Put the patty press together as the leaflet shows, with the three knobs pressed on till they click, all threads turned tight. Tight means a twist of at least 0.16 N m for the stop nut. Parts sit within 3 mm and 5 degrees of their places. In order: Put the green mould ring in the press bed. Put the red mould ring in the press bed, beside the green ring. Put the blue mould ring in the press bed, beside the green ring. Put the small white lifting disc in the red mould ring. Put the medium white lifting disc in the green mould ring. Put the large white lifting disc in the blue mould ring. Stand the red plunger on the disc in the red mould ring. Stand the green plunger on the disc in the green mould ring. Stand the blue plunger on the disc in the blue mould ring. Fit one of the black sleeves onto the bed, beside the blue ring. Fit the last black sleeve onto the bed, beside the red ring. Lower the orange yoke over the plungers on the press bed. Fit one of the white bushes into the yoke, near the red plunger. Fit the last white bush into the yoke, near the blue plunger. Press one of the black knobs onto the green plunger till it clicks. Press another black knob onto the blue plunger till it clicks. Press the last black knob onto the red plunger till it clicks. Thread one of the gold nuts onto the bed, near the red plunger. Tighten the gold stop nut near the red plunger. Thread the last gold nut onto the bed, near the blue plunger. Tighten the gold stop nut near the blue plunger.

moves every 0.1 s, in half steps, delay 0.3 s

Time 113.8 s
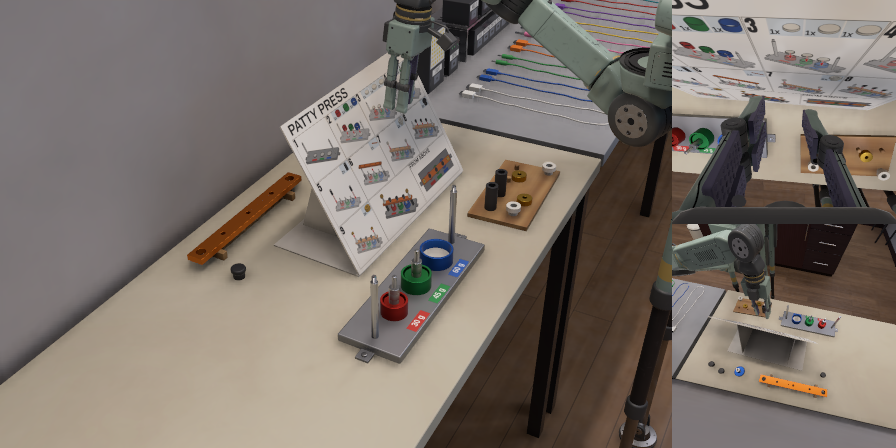C534 R525660595486599494551512585035e589638660

R454462553500500506500
R451478556
R450500558
R450520554501502498500
R453540551501502496500
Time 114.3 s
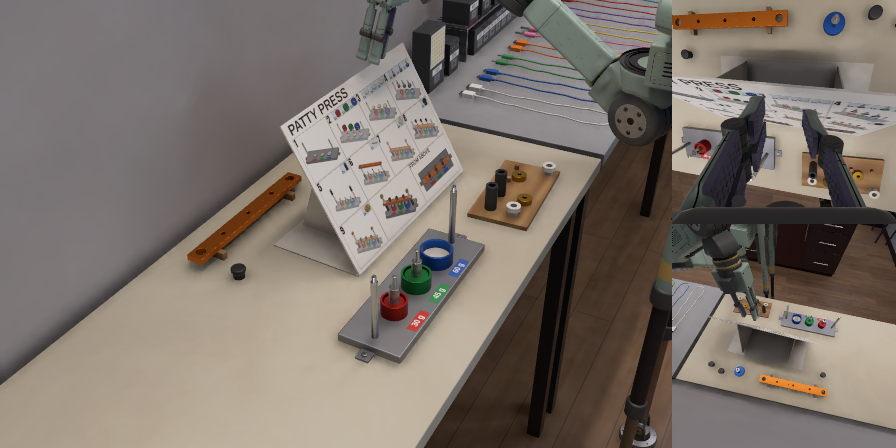C534 R515644608475596490549521584035e591634659

R457554550505500493500
R461570547507500488500
R461580545508500484500
R464592544508500479500
R469594542509500478500
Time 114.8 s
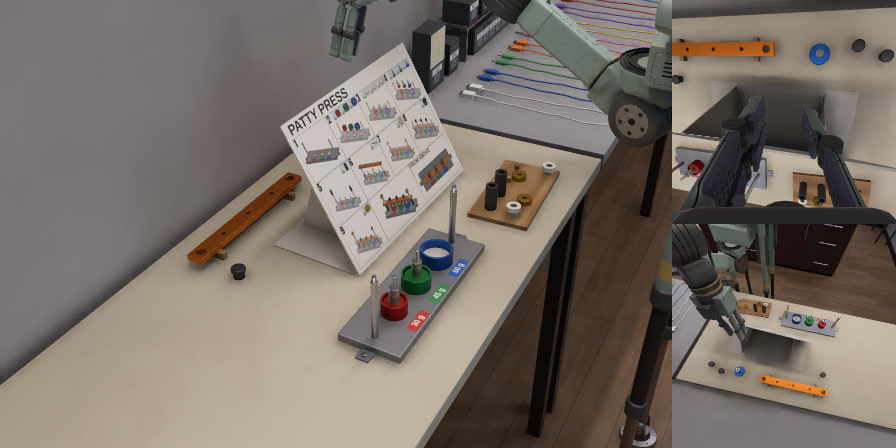C534 R501650624478597491550519584035e586638657

R472600539510500480500
R477600532508500486500
R482600525505500493500
R487596518
R493576512500500500500
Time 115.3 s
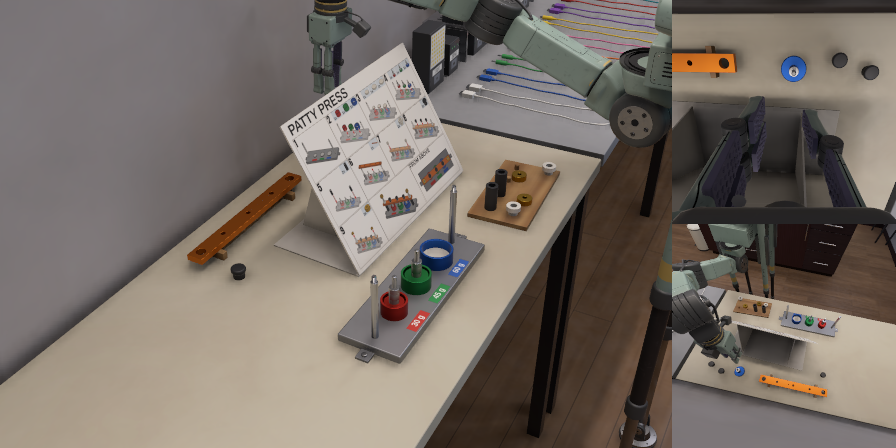C534 R492674635496600498552503585035e576647652

R498550506
R500524500
R500506500
hold
hold
